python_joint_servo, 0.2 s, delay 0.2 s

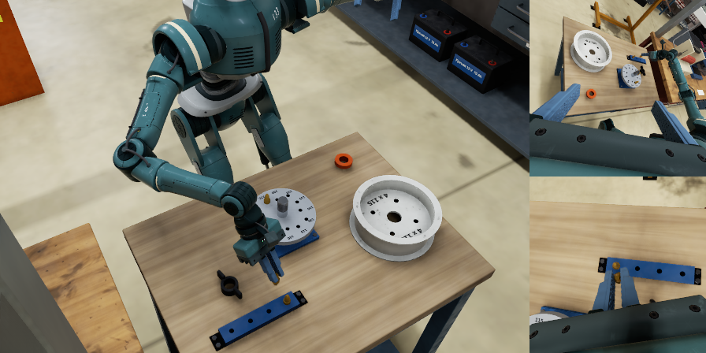R joints 58 55 -51 84 -118 69 15, 611 -379 121, 53 4 -85, 11 -99 2, 10. L joints 55 76 2 127 -60 85 38, 326 237 428, 49 -64 -59, -49 -76 43, 110. Torso joints 369. Base. Camera 1050 -805 1137, -50 44 -75, 66 75 0
right.servo_j([1.016, 0.969, -0.894, 1.461, -2.055, 1.196, 0.258])
right.gripper.move(0.010)
left.servo_j([0.957, 1.324, 0.043, 2.225, -1.048, 1.490, 0.663])
left.gripper.move(0.110)
torso.move(0.369)
base.move(0.000, 0.000, 0.000)

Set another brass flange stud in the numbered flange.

right.servo_j([1.013, 0.966, -0.906, 1.789, -2.138, 1.346, 0.567])
right.gripper.move(0.000)
